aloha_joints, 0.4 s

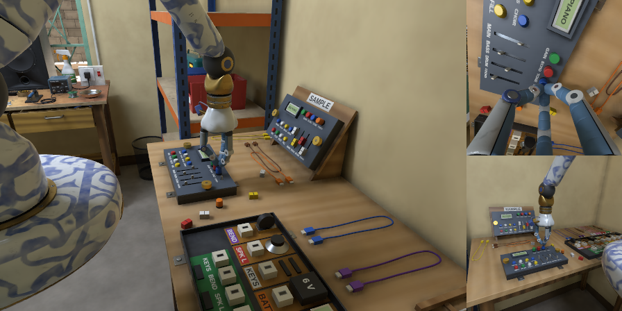R joints -37 41 -13 104 15 36 25, 470 217 71, 0 1 -100, 99 -16 0, 0, tips 0 -8 147, 7 4 148, -7 4 148. Torso joints 573. Base. Camera 269 -465 426, 30 85 -43, 95 -32 1
[-0.654, 0.718, -0.220, 1.821, 0.258, 0.625, 0.442, 0.00, 0.000, -0.008, 0.147, 0.007, 0.004, 0.148, -0.007, 0.004, 0.148, 0.573, 0.000, 0.000, 0.000]

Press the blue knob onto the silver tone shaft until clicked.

[-0.652, 0.731, -0.216, 1.820, 0.261, 0.614, 0.440, 0.00, 0.000, -0.003, 0.145, -0.001, 0.000, 0.144, 0.000, 0.000, 0.144, 0.573, 0.000, 0.000, 0.000]
